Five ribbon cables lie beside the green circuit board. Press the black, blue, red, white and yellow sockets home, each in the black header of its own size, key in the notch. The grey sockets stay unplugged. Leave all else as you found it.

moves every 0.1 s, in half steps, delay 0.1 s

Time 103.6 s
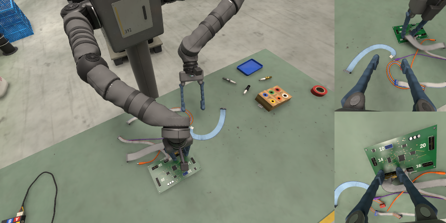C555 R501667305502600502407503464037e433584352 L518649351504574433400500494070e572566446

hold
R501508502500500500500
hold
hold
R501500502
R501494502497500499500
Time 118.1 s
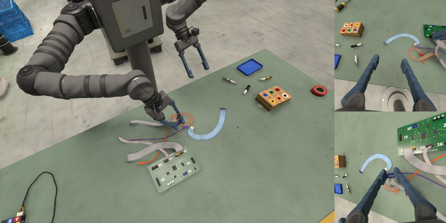C555 R503649332550586488422539450021e386584343 L528633393539575446412513454070e567539456

R517506464522540507500
R520506465523540506500
R520508465522540504500
R523508466522540504500
R521510466521540505500
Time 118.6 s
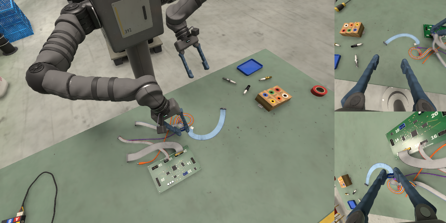C555 R507650324543590490410541482021e396582343 L529633393539575446412513454070e567539456

R523512467521540505500
R522514468521540505500e550494505
R522516468521542505500e551494507
R522514468518542504500
R522516468518542504500
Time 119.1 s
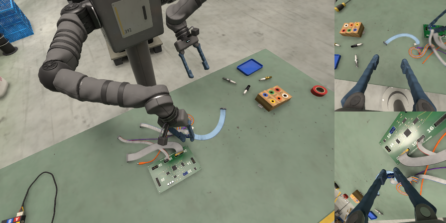C555 R511653317537593492409538516021e406582344 L528633393539575446412513454070e567539456

R522518468518542504500
R520520469519542506500
R521522471517542507500
R519522472515544508500
R519522472515544508500
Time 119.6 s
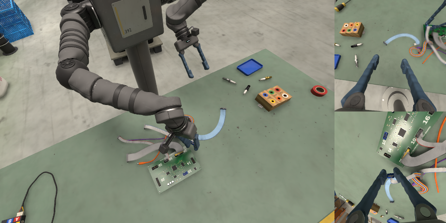C555 R516657311531595495417530548021e418583346 L529633393539575446412513454070e567539456

R515524469515544508500
R514524470515542508500
R510526472514542509500
R507522474512538510500
R502520478509532509500
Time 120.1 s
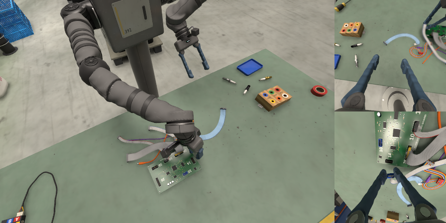C555 R518661305525597498433519572021e433587352 L529633393539575446412513454070e567539456

R500514487506522506500
hold
hold
hold
hold
hold
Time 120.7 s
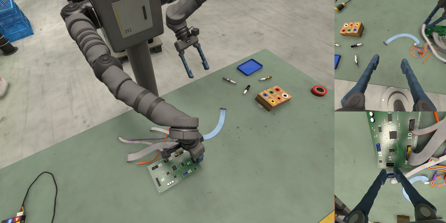C555 R519664302521598498445513582021e442589357 L529633393539575446412513454070e568539456

hold
R494506497503496496500
R487514493505492493500
R484520491505492493500
R486522491505494493500
R490516494503496496500
